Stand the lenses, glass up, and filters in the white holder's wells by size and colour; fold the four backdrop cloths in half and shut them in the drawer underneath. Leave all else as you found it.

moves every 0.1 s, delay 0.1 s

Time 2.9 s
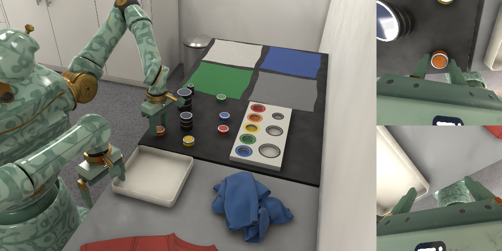C538 R447684416500600500441500419110e403629357 L478690490500600500441500419041e449603549

L499500500500500500497
hold
L499499500500500500497
hold
L500499501500500500497
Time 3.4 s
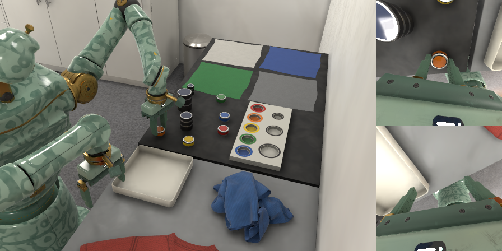C538 R447684416500600500441500419110e403629357 L478690490500600500441500419037e449603549

hold
hold
L499500500500500500497
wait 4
R498493500 L499496500
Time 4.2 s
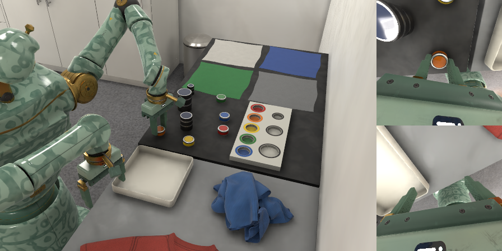C538 R447684416500600500441500419110e403629357 L478690491500600500442500419037e449603549

R497485498 L499492500
R494477496 L499488500
R492473494 L500486500
R487474488 L501484500
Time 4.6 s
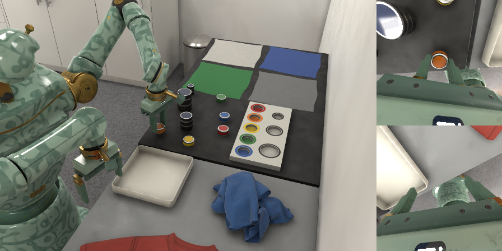C538 R446676414500600500441500419110e402625357 L478686490500600500441500419037e448602549

R481478482 L502483499
R476484476 L505484497
R473489473 L508487496
R472491471 L511489494
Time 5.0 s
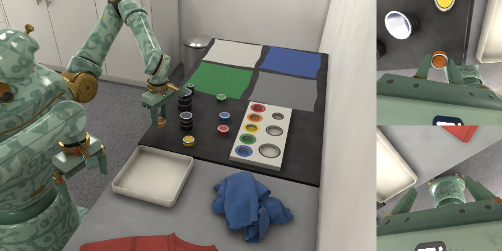C538 R435667404501600501442501419110e390619347 L480679489500600500442500419037e445599548

R472491471 L513490493
R473491473 L514492493
R475492476 L513493494
R479494479 L511494495
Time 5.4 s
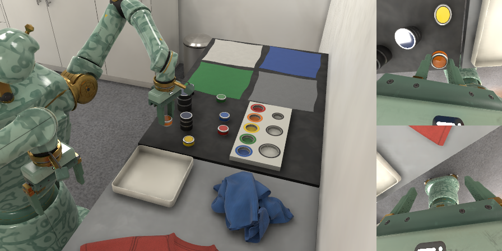C538 R425664393501600501442501419110e379618339 L485675487499600500441500419037e448598545

R483495483 L508494496
R487495487 L507496497
R491496491 L505497498
R495498495
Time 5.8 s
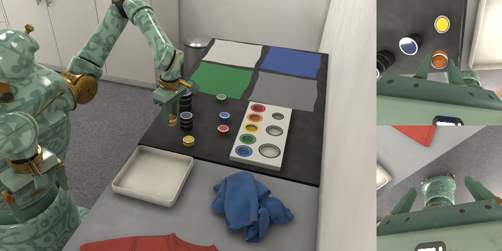C538 R419662386501600501442501419110e368618334 L489673485500600500441500419037e450597542

hold
hold
hold
B501502500
B504506500
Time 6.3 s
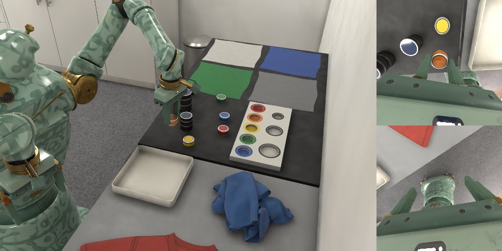C538 R418662385500600500442500419110e368617334 L490673485500600500441500419037e451597542

R500500501 B508513500
B512519500
L501500501 B515523500
B517526500
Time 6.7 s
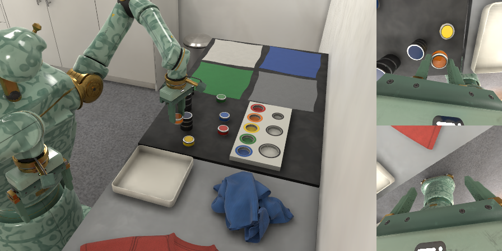C538 R425662388500600500442500419110e377617337 L497673488500600500441500419037e459597545

B518528499
B518527499
B516525500
B513520500
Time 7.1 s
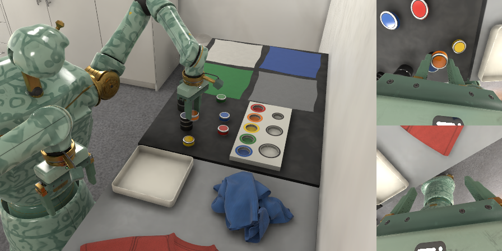C538 R437662393500600500441500419110e386617341 L509673492500600500441500419037e469597549

B509514500
B505508500
hold
hold
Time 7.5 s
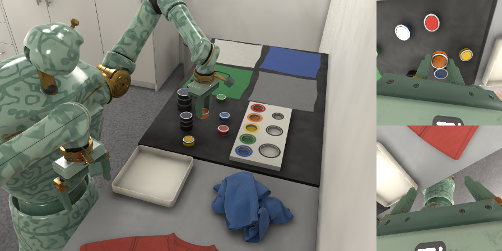C538 R444662396500600500441500419110e394617344 L516673495500600500441500419037e477597552

hold
hold
L506500502e506507504
L513501505e511514507
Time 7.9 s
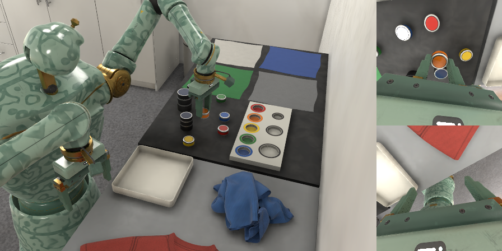C538 R444662395500600500441500419110e394617344 L516673495500600500441500419037e478598552

L522502507e512514504
L528503509
L533504510
L536504512
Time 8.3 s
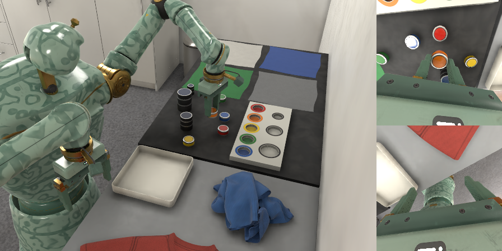C538 R444662395500600500441500419110e394617344 L527674498499600500441500419037e483603553

L537504512
L538504512
L538503512
L538503512
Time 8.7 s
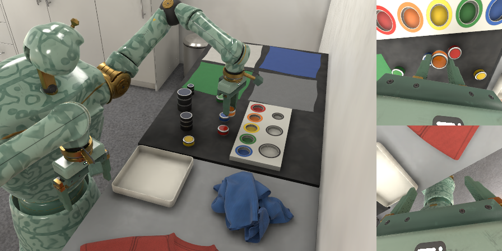C538 R444662395500600500441500419110e394617344 L543676503499600500441499419037e491608549

L536504511
L532505510
L524508508
L517511505
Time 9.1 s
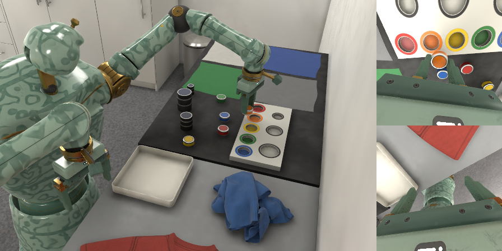C538 R444662395500600500441500419110e394617344 L557678507499600500441499419037e496611544

L511511503
L507509502
L503505501
L500501500500499499500
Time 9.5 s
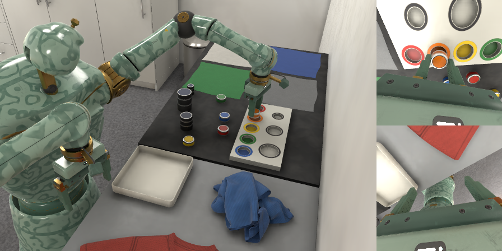C538 R444662395500600500441500419110e394617344 L562683509499600500441500419037e499614542

L499499500
hold
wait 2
L500498500
hold
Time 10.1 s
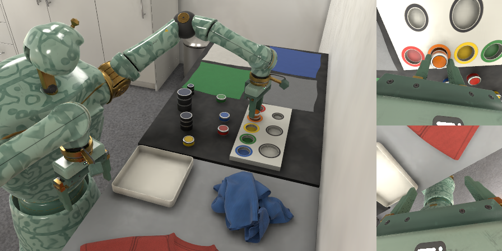C538 R444662395500600500441500419110e394617344 L562684509500600500442500419037e499614542

hold
hold
L501500500
L502501500
L501502500
